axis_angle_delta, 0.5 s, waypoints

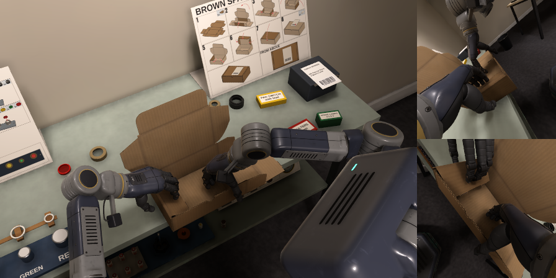R 477 -65 827, -22 -3 -97, 90 39 -21, 86, tips 14 -5 125, 21 98 125, 4 96 124, -12 99 121, -28 98 105. L 513 96 854, -2 -27 -96, 6 96 -27, 52, tips 15 -13 124, 21 -81 125, 4 -80 125, -12 -81 122, -27 -83 109. Base. Camera -47 258 1758, 57 -31 -76, -50 -87 -2

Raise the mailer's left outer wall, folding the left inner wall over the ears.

right position: -0.2 -0.2 -1.5; rotation: -0.19 0.98 -0.01 3.4; gripper: 9.5; thumb: 0.1 0.3 0.0; index: 0.1 0.1 0.1; middle: -0.1 2.1 0.0; ring: 0.0 0.0 0.0; little: 0.0 0.1 0.0
left position: 0.2 0.3 -0.6; rotation: 1.00 0.01 -0.07 3.1; gripper: 4.9; thumb: 0.0 -0.3 0.0; index: 0.0 0.0 0.0; middle: 0.0 0.2 0.0; ring: 0.0 0.4 0.0; little: 0.0 0.3 0.0
base: 0.0 0.0 0.0
